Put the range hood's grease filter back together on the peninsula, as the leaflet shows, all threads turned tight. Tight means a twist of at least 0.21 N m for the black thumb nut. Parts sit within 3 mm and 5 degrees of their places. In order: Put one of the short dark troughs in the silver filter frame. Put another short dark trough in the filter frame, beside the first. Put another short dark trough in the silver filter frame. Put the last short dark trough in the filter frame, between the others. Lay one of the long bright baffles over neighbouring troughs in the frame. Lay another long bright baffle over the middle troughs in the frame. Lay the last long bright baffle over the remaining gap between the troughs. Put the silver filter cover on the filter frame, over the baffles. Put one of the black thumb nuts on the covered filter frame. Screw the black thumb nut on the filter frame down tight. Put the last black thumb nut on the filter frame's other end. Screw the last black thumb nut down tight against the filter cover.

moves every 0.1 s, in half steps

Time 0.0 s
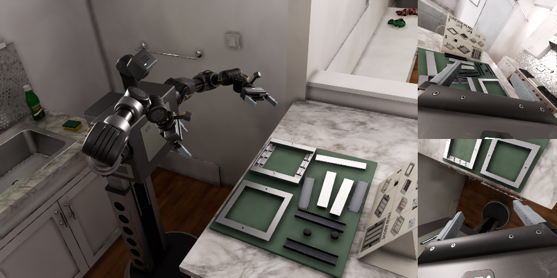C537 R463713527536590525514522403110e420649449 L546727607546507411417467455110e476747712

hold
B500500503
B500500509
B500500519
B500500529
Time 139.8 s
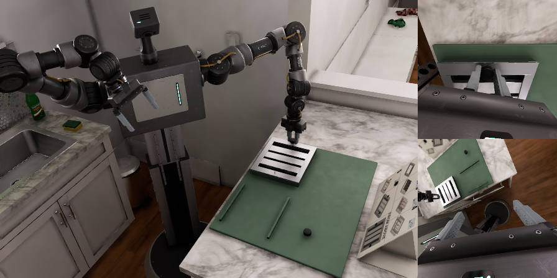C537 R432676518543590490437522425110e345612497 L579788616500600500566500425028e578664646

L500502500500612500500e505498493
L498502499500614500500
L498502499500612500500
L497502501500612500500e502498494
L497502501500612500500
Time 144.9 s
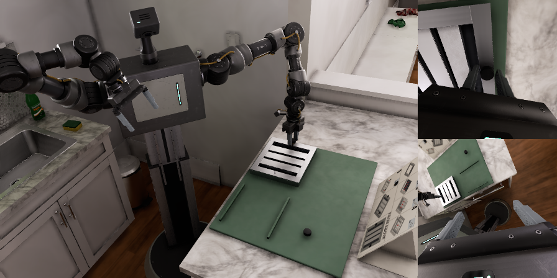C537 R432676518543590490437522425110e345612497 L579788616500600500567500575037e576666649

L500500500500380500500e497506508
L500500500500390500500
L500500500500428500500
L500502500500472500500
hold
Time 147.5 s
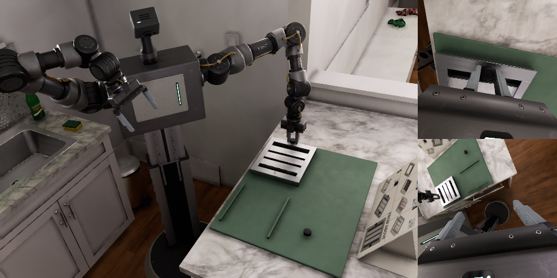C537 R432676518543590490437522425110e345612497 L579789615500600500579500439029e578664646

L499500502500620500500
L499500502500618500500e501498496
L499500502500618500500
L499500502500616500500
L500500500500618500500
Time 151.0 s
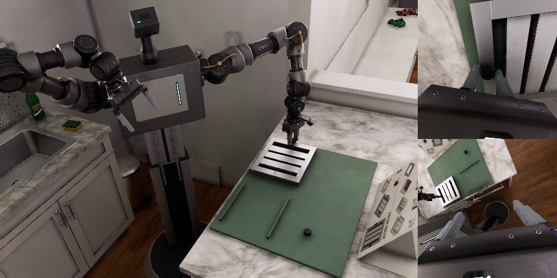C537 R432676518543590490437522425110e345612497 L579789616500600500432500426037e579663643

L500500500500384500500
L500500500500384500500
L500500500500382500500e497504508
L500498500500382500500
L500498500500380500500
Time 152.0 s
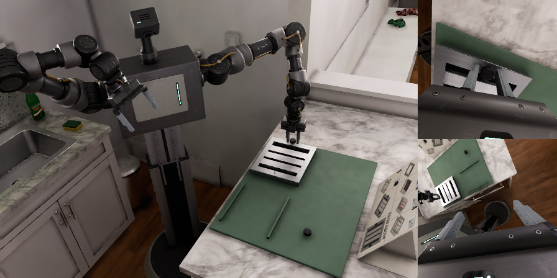C537 R432676518543590490437522425110e345612497 L579789616501600500597499474037e577664647

L500500500500382500500e497504508
L500500500499382502500
L500500500499382502500
L497500501500382500500e494510511
L500498500500384500500
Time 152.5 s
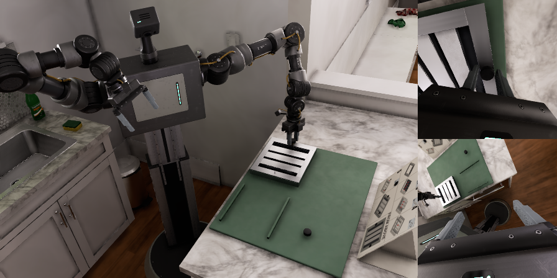C537 R432676518542590490437522425110e345612497 L579789616500600500572500569037e577666648

L501498498500382500500
L500498500500382500500
L500500500500390500500
L499500502500428500500
L500500500500470500500
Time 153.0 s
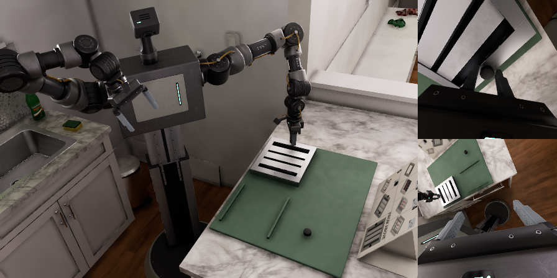C537 R432676518543590490437522425110e345612497 L579789616500600500497500600037e576666650

hold
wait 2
L500500500500502500463
hold
L499500502500500500500
hold
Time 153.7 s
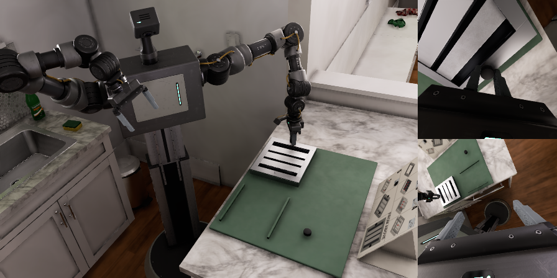C537 R432676518543590490437522425110e345612497 L579789616500600500497500600028e576666649

hold
hold
L500500500500524500500e499504504
L500500500500568500500
L500500500500604500500
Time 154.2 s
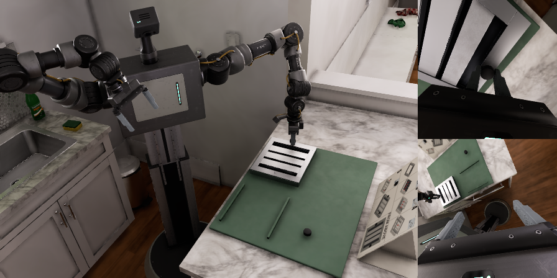C537 R432676518543590490437522425110e345612497 L579789616500600500526500597028e576667650

L499500502500616500500
L499500502500620500500e501498498
L499500502500620500500
L499500502500618500500
L499500502500616500500
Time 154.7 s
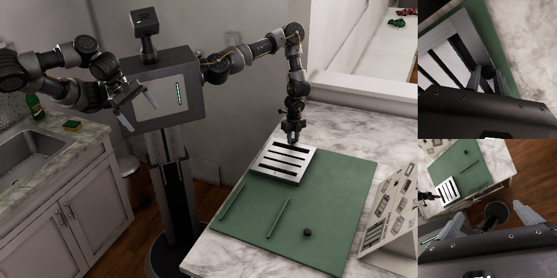C537 R432676518543590490437522425110e345612497 L579789615500600500596500527028e577665648

L499500502500618500500
L499500502500620500500e501500496
L499500502500618500500
L499500502500618500500
L499500502500618500500
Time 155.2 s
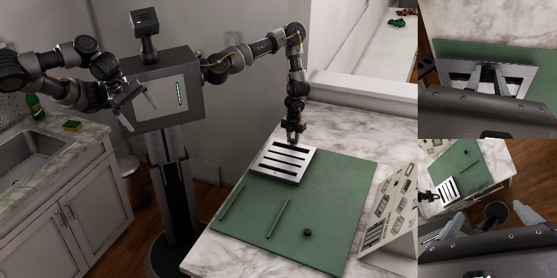C537 R432676518543590490437522425110e345612497 L579789615500600499573500431028e578664646

L501500503500620500500
L501500503500618500500e501500496
L501500503501618498500
L502500501501618498500
L502500501501618498500
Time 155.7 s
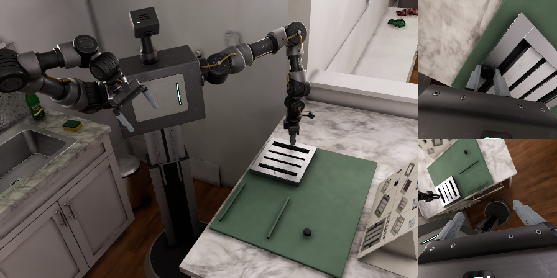C537 R432676518543590490437522425110e345612497 L578789616500600500478500402028e578663645

L502500501500618500500
L500500500500618500500e501500496
L500500500500620500500
L500500500500618500500
L500500500501616498500
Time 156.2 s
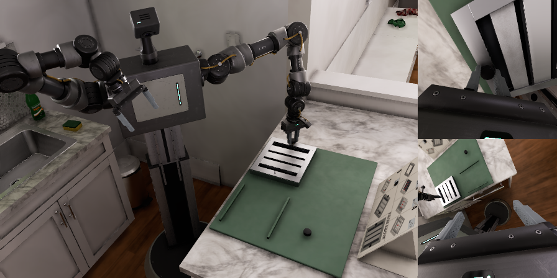C537 R432676518543590490437522425110e345612497 L579789616500600500405500468028e579662643

L500500500501620498500e501500496
L500500500500618500500
L500500500500618500500
L500500500500618500500
L500500500500620500500
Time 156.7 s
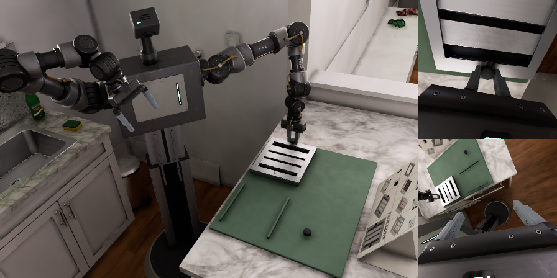C537 R432676518543590490437522425110e345612497 L579789616500600500424500565028e580662641

L500500500500592500500e500502500
L500500500500550500500
hold
hold
hold
L500500500500500500510
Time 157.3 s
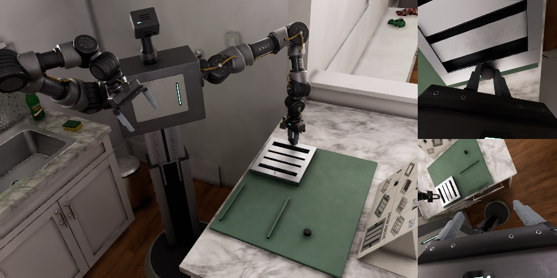C537 R432676518543590490437522425110e345612497 L579789616500600500449500586028e580662641

L500500500500500500509
hold
hold
L498500499498476499500
L498500499498432499500
